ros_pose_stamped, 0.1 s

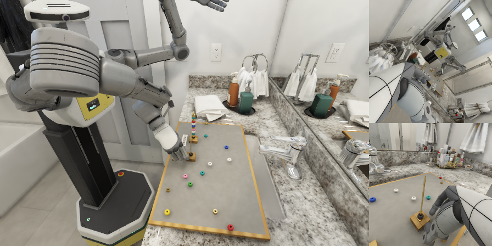R 580 -134 38, 36 24 -90, 60 -80 3, 9, tips 17 33 122, 18 69 123, 7 47 79, -11 43 71. L 609 230 551, 50 -85 -19, -77 -53 35, 104, tips 9 10 133, 25 -112 135, 7 -113 135, -11 -113 131. Base. Camera 717 -609 512, -23 80 -55, 97 26 -2
right_pose: {position: {x: 0.5799, y: -0.1342, z: 0.0384}, orientation: {x: -0.924, y: -0.312, z: -0.213, w: 0.057}}
right_gripper: {position: 0.0092}
right_thumb: {thumb_x: 0.0168, thumb_y: 0.0329, thumb_z: 0.1223}
right_index: {index_x: 0.0184, index_y: 0.0694, index_z: 0.1235}
right_middle: {middle_x: 0.0071, middle_y: 0.0470, middle_z: 0.0794}
right_ring: {ring_x: -0.0106, ring_y: 0.0433, ring_z: 0.0707}
left_pose: {position: {x: 0.6091, y: 0.2304, z: 0.5511}, orientation: {x: 0.729, y: -0.255, z: 0.484, w: 0.412}}
left_gripper: {position: 0.1037}
left_thumb: {thumb_x: 0.0088, thumb_y: 0.0099, thumb_z: 0.1331}
left_index: {index_x: 0.0249, index_y: -0.1125, index_z: 0.1348}
left_middle: {middle_x: 0.0065, middle_y: -0.1125, middle_z: 0.1353}
left_ring: {ring_x: -0.0114, ring_y: -0.1133, ring_z: 0.1313}
base: {forward: 0.0000, left: 0.0000, turn_left: 0.000}

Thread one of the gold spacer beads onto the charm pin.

right_pose: {position: {x: 0.5439, y: -0.1480, z: 0.0423}, orientation: {x: -0.904, y: -0.368, z: -0.204, w: 0.069}}
right_thumb: {thumb_x: 0.0172, thumb_y: 0.0327, thumb_z: 0.1223}
right_index: {index_x: 0.0184, index_y: 0.0694, index_z: 0.1234}
right_middle: {middle_x: 0.0071, middle_y: 0.0469, middle_z: 0.0790}
right_ring: {ring_x: -0.0106, ring_y: 0.0434, ring_z: 0.0712}
left_pose: {position: {x: 0.6084, y: 0.2293, z: 0.5516}, orientation: {x: 0.729, y: -0.256, z: 0.484, w: 0.410}}
